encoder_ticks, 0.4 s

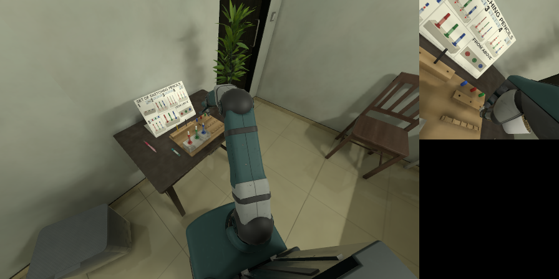R joints 8 42 82 14 -19, 751 -93 117, 8 -21 -97, 99 12 5, 0, tips 15 38 124, 16 56 125, 7 45 63. Torso joints 529. Base. Camera 14 148 728, 62 -21 -75, -32 -95 0
2139,2529,2986,2202,1833,0,15,38,124,16,56,125,7,45,63,529,0,0,2048

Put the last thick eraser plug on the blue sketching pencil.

2107,2353,3193,2160,1846,0,16,49,121,18,45,122,7,44,63,529,0,0,2048
